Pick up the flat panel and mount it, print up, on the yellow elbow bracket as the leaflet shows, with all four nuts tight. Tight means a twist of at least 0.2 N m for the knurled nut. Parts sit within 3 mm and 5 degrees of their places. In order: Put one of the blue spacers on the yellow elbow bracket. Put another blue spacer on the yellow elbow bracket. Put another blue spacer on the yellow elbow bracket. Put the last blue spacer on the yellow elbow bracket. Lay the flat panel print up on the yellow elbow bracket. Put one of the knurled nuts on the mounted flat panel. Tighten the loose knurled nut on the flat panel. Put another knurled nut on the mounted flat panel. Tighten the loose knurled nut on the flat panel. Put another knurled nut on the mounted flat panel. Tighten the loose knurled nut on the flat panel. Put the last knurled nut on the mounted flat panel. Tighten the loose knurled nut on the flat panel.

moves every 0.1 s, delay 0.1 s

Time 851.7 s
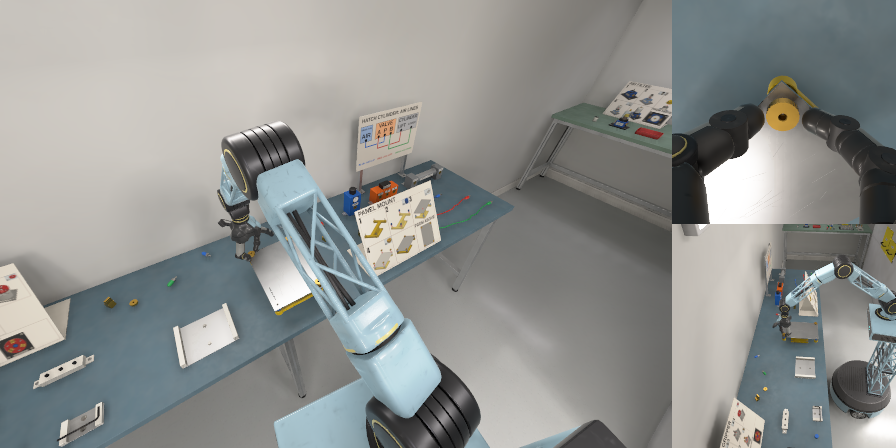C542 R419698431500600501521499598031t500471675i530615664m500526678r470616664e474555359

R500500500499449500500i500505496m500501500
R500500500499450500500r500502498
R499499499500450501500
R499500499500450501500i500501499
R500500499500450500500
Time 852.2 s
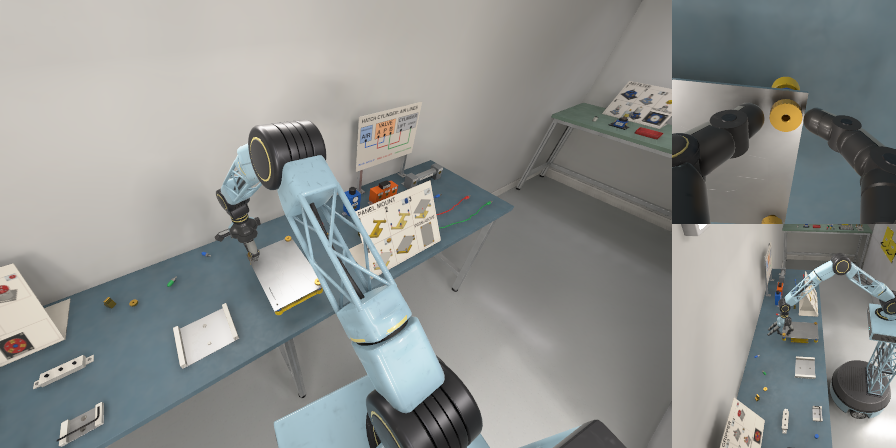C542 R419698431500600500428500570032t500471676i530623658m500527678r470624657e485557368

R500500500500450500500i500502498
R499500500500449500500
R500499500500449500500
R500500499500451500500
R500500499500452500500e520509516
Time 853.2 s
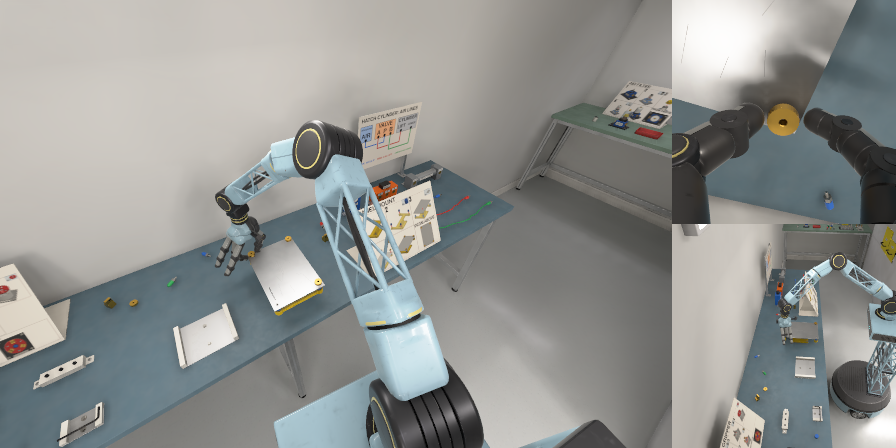C542 R419698430500600500441501420032t500471676i530623659m500527678r470625657e501564381

R501500500500453500500
R500500500500454500500
R500500500500454500500
R501500500500453500500
R501500500500453500500e517516512
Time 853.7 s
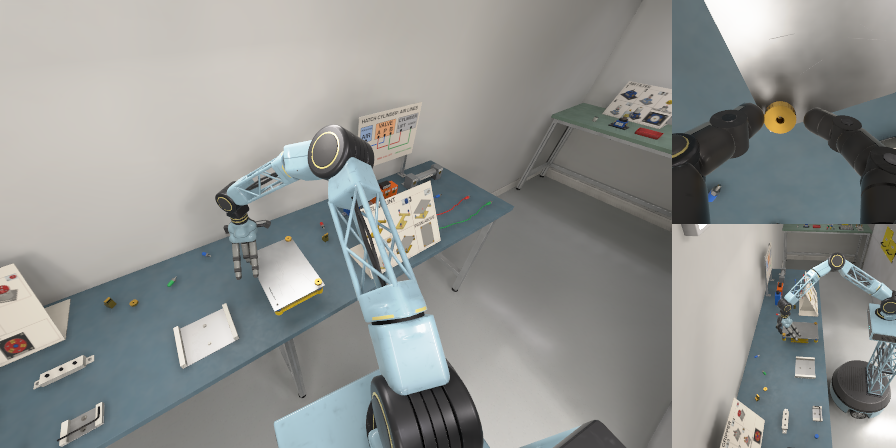C542 R419698431500600500531500405032t500471676i530623659m500527678r470625657e510571387

R501500500500454500500e519520514
R500500501500455501500
R500500500500462501500
R500500500500477500500
R499500499500490500500
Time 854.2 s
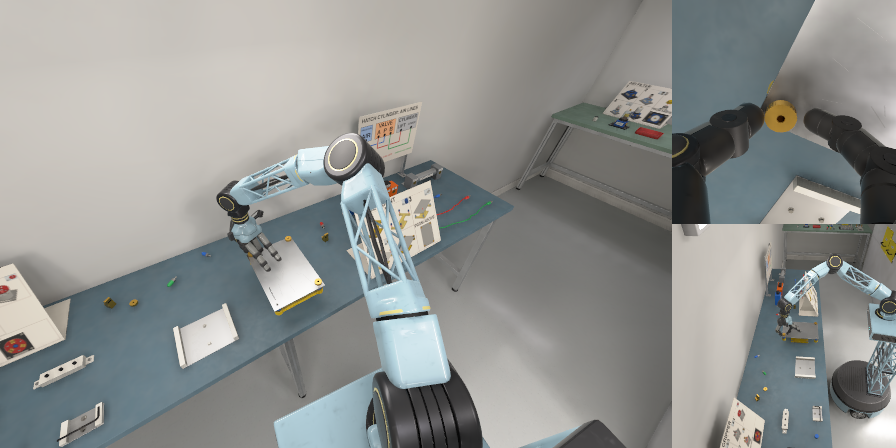C542 R420698431500600500588500453032t500471676i530623659m500527678r470625657e516578392

R500500500500495500500
R501500500500496500500e503504502
R500500499500496500500e508512506
R499501498500495500500e512520510
R500501499500495500500e515525512
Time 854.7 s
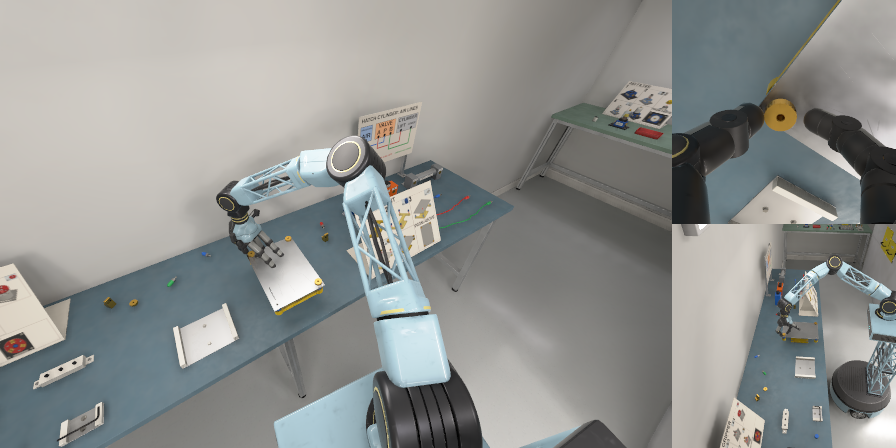C542 R419698430500600500592500462032t500471676i530623659m500527678r470625657e520582395

R500499501500496500500e515528512
R498501499500495500500e516537513
R496503495500494500500e516550515
R498502497500495500500e517560515
R502498503500497500500e517562512
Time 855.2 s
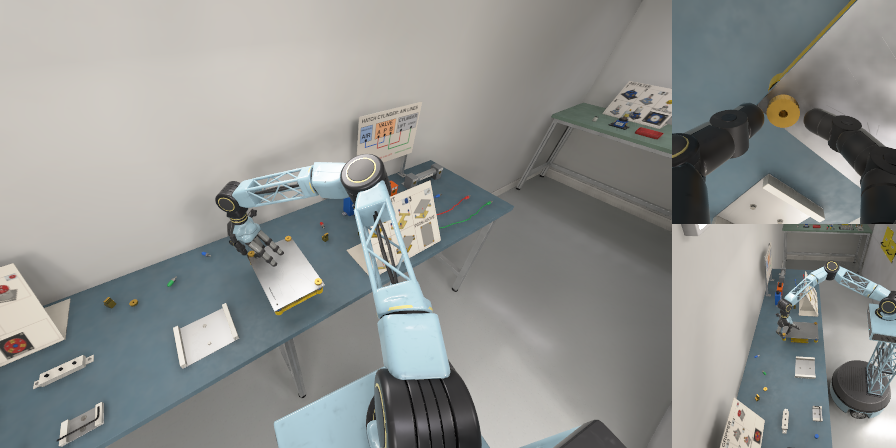C542 R419698429500600499596499471032t500471676i530623659m500527678r470625657e528604402

R504497507501499501500e515547507
R503498504e509525503
hold
hold
R499501500
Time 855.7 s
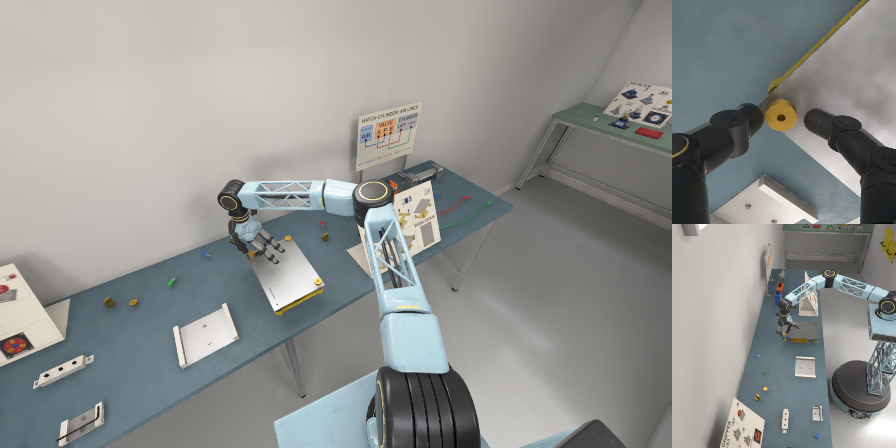C542 R420697431500600500596500473032t500471676i530623659m500527678r470625657e532617404

Rt500504500i500502498m500498501
Rt500505500m500496501
R500500499500501500500t500505500m500496500
R500500499500502500500t500502500m500494500
R500500499500504500500t500500499m500494500
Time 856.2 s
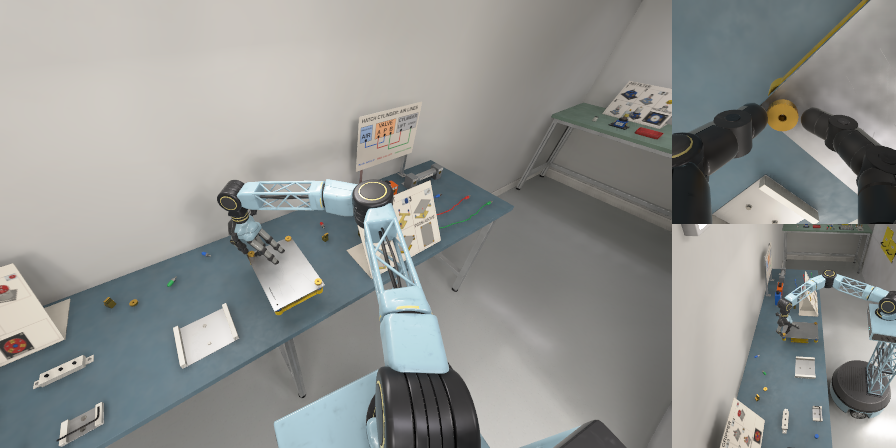C542 R420698431500600500596500472026t500475676i530622660m500524678r470625657e532617403

R500500500500506500500m500495500
R500500500500511500500t500506498m500494497r500499501
R500500500500520500500t500515495i500499500m500481491r500494505e500500500
R500500499499529500500t500523492i500496504m500469485r500493506
R500500499499537500500t500524490i500493506m500466483r500492506e498498500
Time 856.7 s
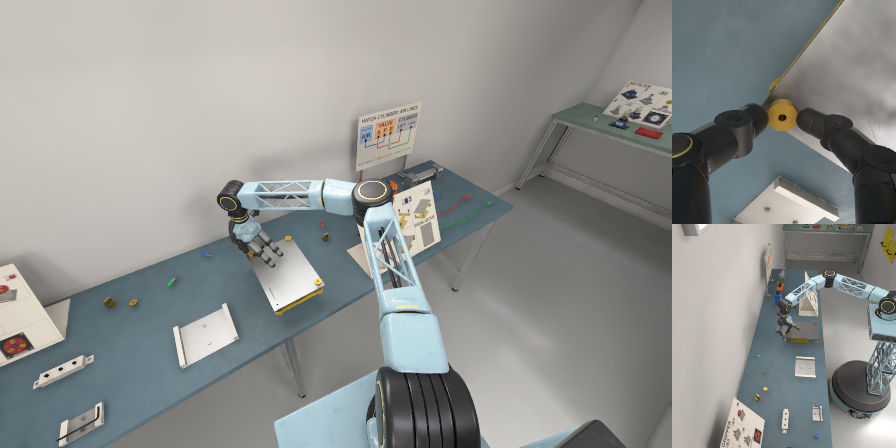C542 R420698431500600500587500451020t500476675i530619662m500520677r470621660e532616403

R500500500499541500500i500493505r500492506
R500500500500543500500i500493505r500492506e498498500
R500500500500543500500i500493505r500492505
R500501499499543500500i500493505r500492505e498498500
R500500499499543500500i500495503r500492505
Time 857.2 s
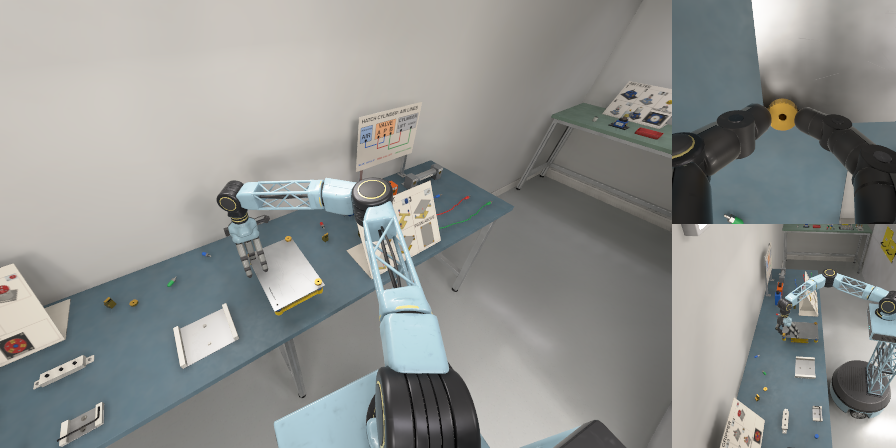C542 R419698431500600501537501407018t500477675i530610669m500519677r470611668e531614403

R500501500499543500500t500521492i500499500m500470485r500492505e500496499
R500501500499542500500t500517494i500502498m500475489r500492504e500496499
R500501500499542500500t500513496i500507495m500480492r500496502e498499500
R500501500499543500500i500510494m500481493r500501499
R500501500499543500500t500510497i500511493m500485495r500505497e500495499
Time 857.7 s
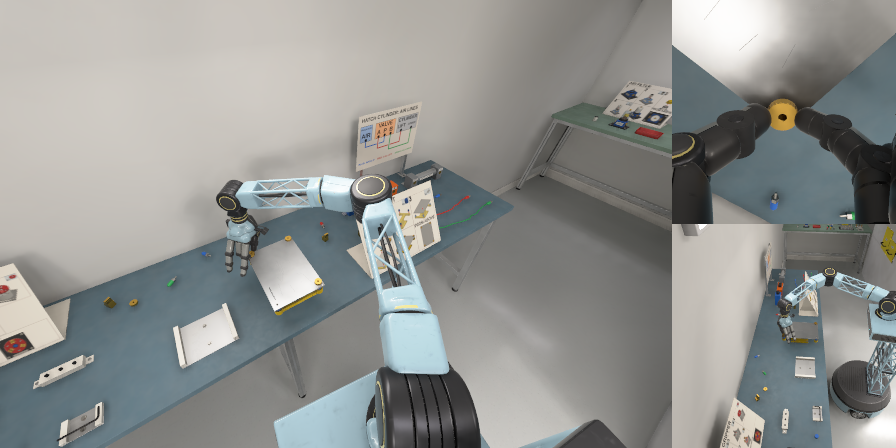C542 R419698431500600500455500411019t500477675i530603673m500519678r470599674e530611403

R500501500499543500500i500510493r500507497e499496499
R500501500499543500500e500496499
R500501500500543500500i500504497m500484494r500504498e500495499
R500501500500543500500i500500499
R500501500499542500500r500502498e499495499
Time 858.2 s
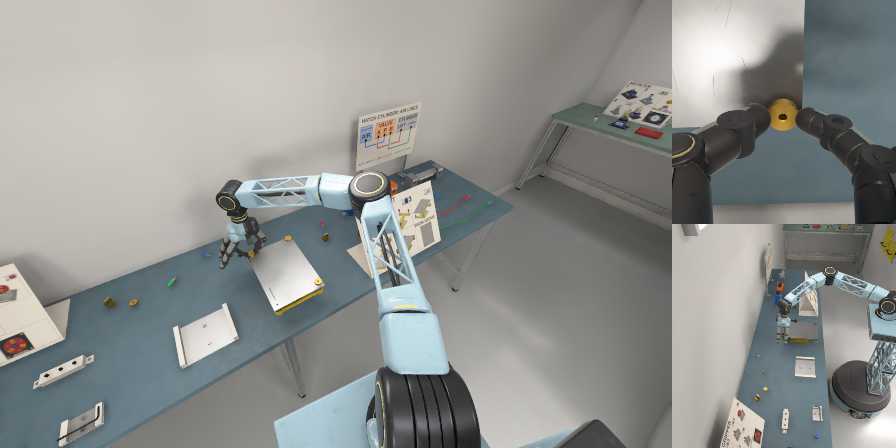C542 R419697431500600501405500468020t500477675i530614666m500520678r470607670e529608402

R500501500499542501500i500498501r500501499e500498500
R500502500499543501500i500496503
R500501499500543500500e498494499
R500501499500543500500
R501502500500542500500e499495499
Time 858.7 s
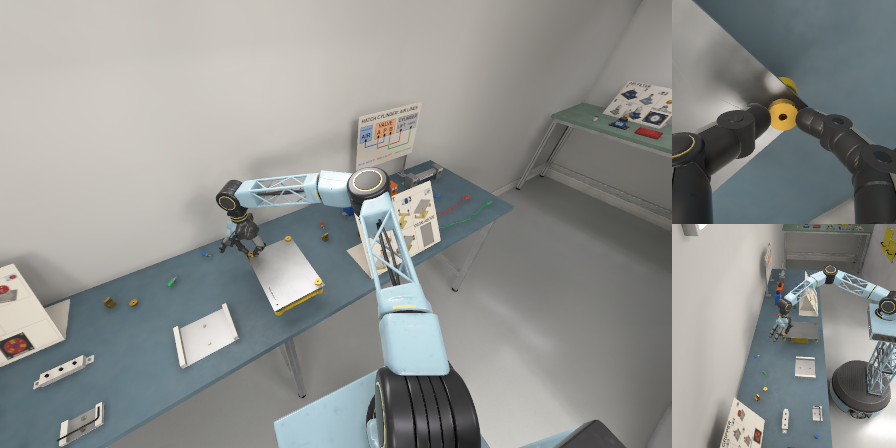C542 R419698431500600500407500537020t500477675i530610668m500520678r470608669e529606402

R501501500499542501500
R500502500499543501500e499494499
R501502500500543500500m500483493
R501502499500543500500e499492498
R500502499500542500500
